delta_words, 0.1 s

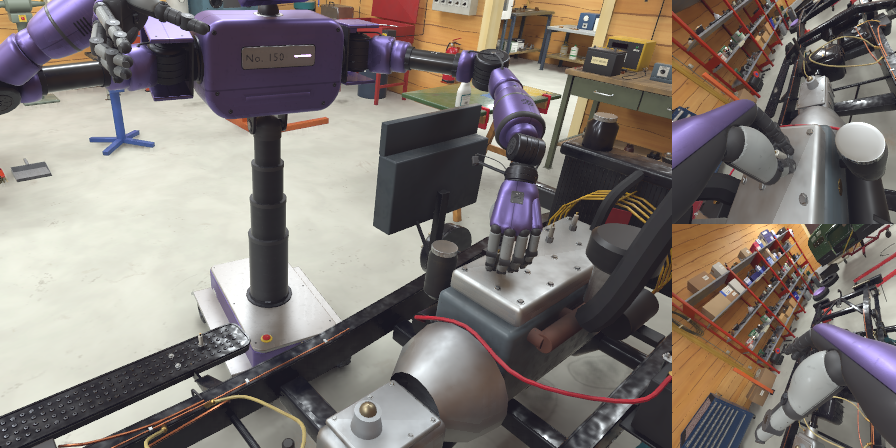R -357 185 1141, 80 27 -54, -59 14 -80, 168, tips 26 -19 216, 37 182 218, 7 183 219, -22 184 213, -49 181 180. L 500 786 1267, 0 100 1, 29 -1 96, 9, tips 26 -63 217, 37 -96 219, 7 -100 219, -22 -93 213, -49 -96 191. Camera 1677, 2 47 88, 100 -5 0

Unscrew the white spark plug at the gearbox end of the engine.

R right 0 tipaway 0t500500500m500500500r500500500 L down 1 near 1 ccw 9 close 9t502480494i499512496m501508497r500501500l500501500
